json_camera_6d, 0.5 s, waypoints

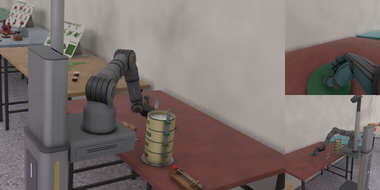R 120 142 2180, 23 44 87, 92 19 -34, 26, tips 13 18 104, 18 57 105, 5 57 105. Base. Camera 1589, 8 -95 -31
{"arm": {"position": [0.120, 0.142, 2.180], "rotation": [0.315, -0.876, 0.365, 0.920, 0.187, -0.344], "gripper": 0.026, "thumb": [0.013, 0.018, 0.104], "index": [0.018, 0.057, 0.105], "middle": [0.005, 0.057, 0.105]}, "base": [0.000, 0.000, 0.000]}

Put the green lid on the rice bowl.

{"arm": {"position": [0.121, 0.110, 2.171], "rotation": [0.320, -0.874, 0.366, 0.920, 0.193, -0.342], "gripper": 0.011, "thumb": [0.015, 0.036, 0.100], "index": [0.018, 0.046, 0.102], "middle": [0.004, 0.053, 0.104]}, "base": [0.000, 0.000, 0.000]}
